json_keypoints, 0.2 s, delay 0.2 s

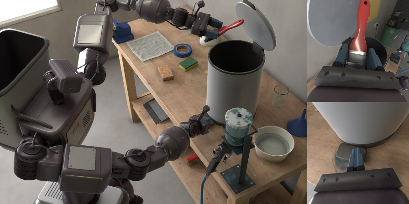R 594 380 37, 32 83 -46, 93 -36 0, 0. L 591 541 450, 98 -8 -19, -12 -96 -24, 50. Camera 816 -778 1313, -28 66 -69, 94 32 -8
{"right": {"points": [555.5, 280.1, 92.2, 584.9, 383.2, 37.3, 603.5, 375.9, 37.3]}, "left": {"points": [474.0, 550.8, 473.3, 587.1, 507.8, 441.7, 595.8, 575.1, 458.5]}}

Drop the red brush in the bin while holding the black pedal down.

{"right": {"points": [556.1, 280.7, 85.3, 585.3, 383.0, 28.9, 604.0, 375.7, 28.8]}, "left": {"points": [531.5, 519.3, 451.4, 645.3, 479.4, 424.0, 653.3, 536.8, 439.2]}}
